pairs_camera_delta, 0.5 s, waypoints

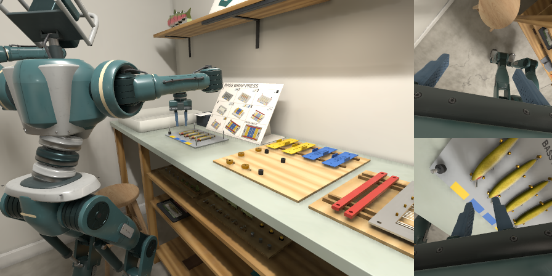R -130 -73 1172, 2 96 29, 99 -6 11, 32. L -734 -224 1197, 3 96 28, 96 5 -29, 110. Base. Camera 327, -3 -96 -28

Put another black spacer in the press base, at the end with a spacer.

R: position x=+163 y=+30 z=-120 rotation rx=-0.9 ry=-16.1 rz=-5.2 | L: position x=+0 y=+0 z=+0 | base forward=+0 left=+0 turn_left=+0.0
